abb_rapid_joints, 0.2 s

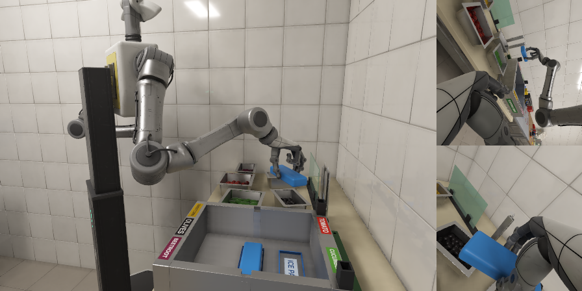R joints -23 36 20 129 30 -66 19, 409 -555 203, 16 -4 -99, 95 -25 16, 50, tips 13 14 134, 26 80 135, 7 80 135, -11 47 60. L joints -38 28 -33 138 87 -60 33, 99 -17 214, -55 -80 24, -68 59 43, 104, tips 9 10 133, 25 -112 135, 6 -113 135, -11 -113 131. Torso joints 904. Base. Camera -256 -1215 490, 49 84 -21, 86 -51 -1
T_ROB_R: MoveAbsJ [-22.6,36.3,19.6,128.7,30.0,-65.8,19.2], vmax, fine, tool0;
T_ROB_R: g_MoveTo 50.0;
T_ROB_R: Set_thumb [12.5,13.8,134.0];
T_ROB_R: Set_index [26.1,79.7,135.2];
T_ROB_R: Set_middle [6.8,80.3,135.1];
T_ROB_R: Set_ring [-10.9,47.0,60.4];
T_ROB_L: MoveAbsJ [-38.2,27.9,-33.2,138.2,86.6,-59.9,33.2], vmax, fine, tool0;
T_ROB_L: g_MoveTo 103.7;
T_ROB_L: Set_thumb [8.8,9.9,133.1];
T_ROB_L: Set_index [24.9,-112.4,134.9];
T_ROB_L: Set_middle [6.5,-112.6,135.3];
T_ROB_L: Set_ring [-11.4,-113.3,131.3];
Set_torso [904.4];
Set_base [0.0,0.0,0.0];

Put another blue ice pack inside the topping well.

T_ROB_R: MoveAbsJ [-26.8,35.4,25.0,127.2,30.4,-64.3,19.9], vmax, fine, tool0;
T_ROB_R: g_MoveTo 35.1;
T_ROB_R: Set_thumb [13.7,37.4,130.8];
T_ROB_R: Set_index [24.7,68.2,133.1];
T_ROB_R: Set_middle [6.8,70.5,132.7];
T_ROB_L: Set_index [24.9,-112.5,134.8];
T_ROB_L: Set_middle [6.5,-112.5,135.3];
